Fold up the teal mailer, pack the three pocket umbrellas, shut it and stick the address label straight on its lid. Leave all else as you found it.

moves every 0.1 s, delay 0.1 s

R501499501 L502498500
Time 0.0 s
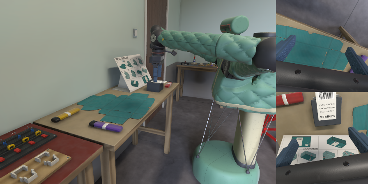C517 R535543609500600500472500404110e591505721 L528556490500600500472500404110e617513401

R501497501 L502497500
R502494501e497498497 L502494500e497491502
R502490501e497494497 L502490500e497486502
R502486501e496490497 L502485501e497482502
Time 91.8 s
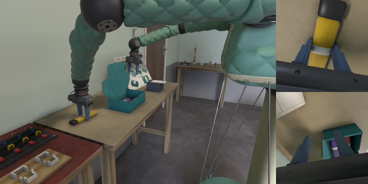C517 R491566569494598483591498458050e597477644 L428604465500600500414500552043e482481371

L507469499500499500490
L517460498500498500500
L535467495500497500500e503483487
L546478497500496500500e503487489
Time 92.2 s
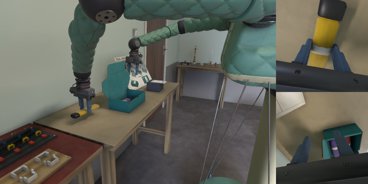C517 R491566569494598483591498458050e597477644 L433593464500600500413500550043e483475366

Re492504496 L549481500500494500500e503490491
Re491504496 L550482506500493499500e501493496
L547483512500494499500e499495503
L545485521500495499500e496498512
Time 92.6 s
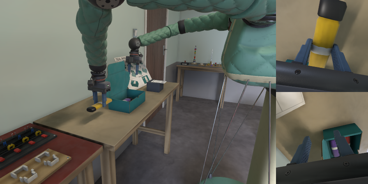C517 R491566569494598483591498458050e597477644 L453586465499600500410499543043e486468359

L540486529500495500500e492496525
L537492536500496500500e490502532
L532493542e488503540
Re495504498 L528497544e488507546
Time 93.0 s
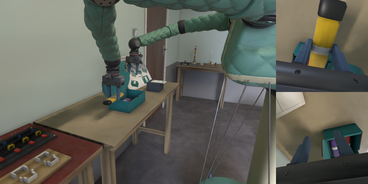C517 R491566569494598483591498458050e597477644 L469581478499600500407499537043e484465366

L523498546500502500500e489505549
L521501545500503499500e491511549
L519497549501504500500e492509550
Re493504497 L519499549501503500500e493510551
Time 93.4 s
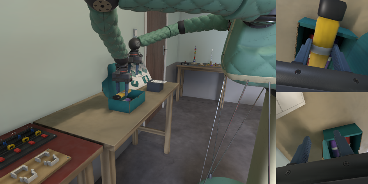C517 R491566569494598483591498458050e597477644 L479581498500600499408500539043e479466384

L517500547501502500500e496512549
L513500536e498513538
L507496518e500506522
L502499502
